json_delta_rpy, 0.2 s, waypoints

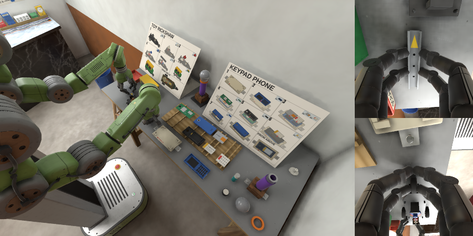R 439 -31 26, 0 31 -95, -100 1 0, 0, tips 18 -7 146, 18 6 146, -18 11 146, -18 -13 147. L 461 236 17, 0 -1 -100, -100 1 0, 13, tips 18 14 146, 18 -14 146, -18 -14 146, -18 15 146. Base. Camera 255 -529 721, 35 47 -81, 79 -61 -1

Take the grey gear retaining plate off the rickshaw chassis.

{"right": {"position": {"x": 0.5, "y": -0.3, "z": -1.6}, "rotation": {"roll": -0.1, "pitch": -0.1, "yaw": -0.5}, "thumb": {"thumb_x": 0.0, "thumb_y": 2.1, "thumb_z": -0.9}, "index": {"index_x": 0.0, "index_y": -4.1, "index_z": -1.7}, "middle": {"middle_x": 0.0, "middle_y": -5.1, "middle_z": -1.6}, "ring": {"ring_x": 0.0, "ring_y": 6.3, "ring_z": -2.4}}, "left": {"position": {"x": 0.3, "y": 0.1, "z": -1.7}, "rotation": {"roll": 0.2, "pitch": 0.1, "yaw": 0.3}, "grip": 0.00, "thumb": {"thumb_x": 0.0, "thumb_y": -24.0, "thumb_z": -12.0}, "index": {"index_x": 0.0, "index_y": 35.0, "index_z": -20.0}, "middle": {"middle_x": 0.0, "middle_y": 33.0, "middle_z": -19.0}, "ring": {"ring_x": 0.0, "ring_y": -34.0, "ring_z": -19.0}}, "base": {"forward": 0.3, "left": 0.2, "turn_left": 0.0}}
